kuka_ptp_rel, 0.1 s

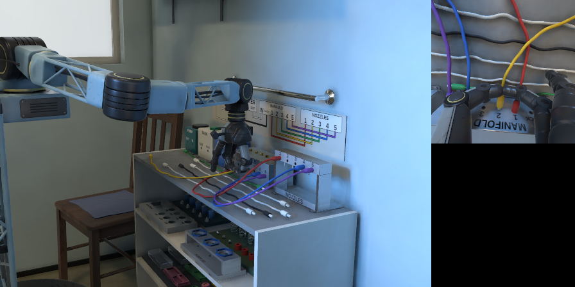R joints 75 99 87 98 80 -89 112, 666 -329 39, 0 0 -100, -2 100 0, 0, tips 0 -11 158, 30 94 176, 0 6 160, -30 95 176. Torso joints 540. Camera -270 -1702 491, 52 83 -21, 85 -53 0

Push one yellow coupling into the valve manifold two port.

PTP_REL {A1 -0.16, A2 -0.01, A3 0.01, A4 -0.27, A5 0.02, A6 0.04, A7 -0.10}
